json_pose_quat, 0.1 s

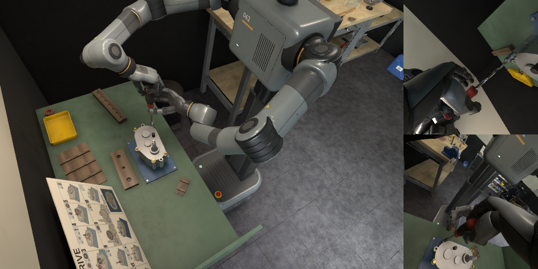R 472 -115 1153, -1 0 -100, -98 21 1, 25, tips 17 26 124, 25 66 125, 6 69 125, -13 40 64. L 468 -112 1084, 94 -35 -1, 35 93 14, 52, tips 17 -12 123, 27 -81 125, 6 -81 124, -16 -81 121. Base. Camera 682 495 1807, -36 -45 -82, -86 50 10
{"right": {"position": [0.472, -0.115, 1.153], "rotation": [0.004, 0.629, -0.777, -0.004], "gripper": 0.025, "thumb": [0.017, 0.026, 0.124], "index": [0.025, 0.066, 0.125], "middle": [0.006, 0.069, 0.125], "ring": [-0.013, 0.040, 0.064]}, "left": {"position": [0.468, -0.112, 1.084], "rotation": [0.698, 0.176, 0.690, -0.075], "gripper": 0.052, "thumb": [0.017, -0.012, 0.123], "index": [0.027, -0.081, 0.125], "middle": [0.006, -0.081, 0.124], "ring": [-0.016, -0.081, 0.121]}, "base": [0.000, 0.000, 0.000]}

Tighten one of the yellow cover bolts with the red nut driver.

{"right": {"rotation": [0.003, 0.596, -0.803, -0.002], "gripper": 0.011, "thumb": [0.018, 0.039, 0.121], "index": [0.025, 0.061, 0.123], "middle": [0.006, 0.062, 0.123], "ring": [-0.013, 0.040, 0.061]}, "left": {"index": [0.026, -0.081, 0.124]}}
